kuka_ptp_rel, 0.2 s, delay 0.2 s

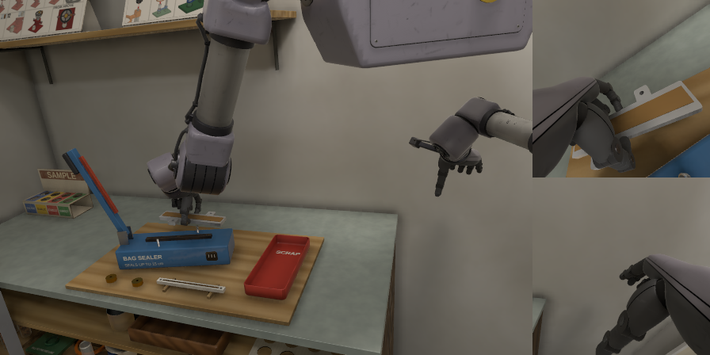R joints -36 7 131 143 60 -107, 304 -285 172, 33 -8 -94, 55 -79 26, 96, tips 15 -12 123, 26 105 124, 5 106 125, -16 106 122, -40 102 103. L joints 12 18 70 34 -48 -32, 529 390 71, 2 4 -100, -95 31 -1, 24, tips 15 -20 108, 23 -73 109, 5 -45 63, -12 -42 56, -28 -39 51. Torso joints 722. Base. Camera -562 318 570, 93 -14 -34, -18 -98 -9

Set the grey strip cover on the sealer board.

R: PTP_REL {A1 0.06, A2 0.02, A3 -0.01, A4 0.02, A5 0.03, A6 -0.01}
L: PTP_REL {A1 2.45, A2 -0.57, A3 -6.18, A4 2.09, A5 2.84, A6 -4.04}
L: GRIP(8.5)
